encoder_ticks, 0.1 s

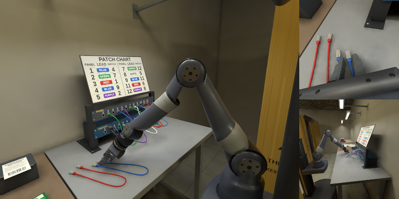R joints -27 37 94 39 6 -43, 573 282 866, 59 38 -71, 54 -84 0, 22. Torso joints 404. Base. Camera -25 585 1298, 66 -71 -22, -74 -68 -3
1736,2468,3119,2496,2113,1560,22,404,0,0,2048

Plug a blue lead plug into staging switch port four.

1736,2470,3119,2498,2113,1558,22,404,0,0,2048
